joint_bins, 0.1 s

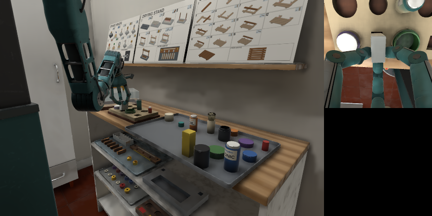R joints -26 6 122 12 -84 158, 427 184 75, 14 -1 -99, -65 -75 -9, 14, tips 0 -18 151, 16 9 151, -8 5 148. Torso joints 714. Camera -217 -525 287, 79 55 -25, 57 -82 -1

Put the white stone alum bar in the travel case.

128 127 128 128 129 128 0 128 128 128 128 127 128 128 128 129 128
